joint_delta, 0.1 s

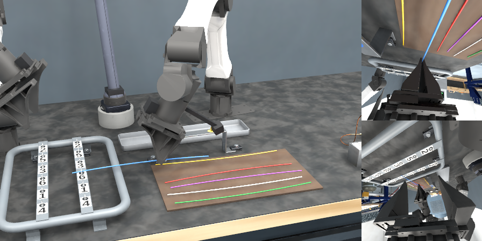R joints -2 -35 127 79 55 -68, 197 -242 983, 14 56 -81, -94 34 7, 75. L joints 38 21 97 45 62 -56, 347 13 896, -10 -52 -85, 99 -15 -2, 2. Camera 1214 -282 1377, -86 34 -39, 37 93 -2

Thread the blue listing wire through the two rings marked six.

L507503500489500511498
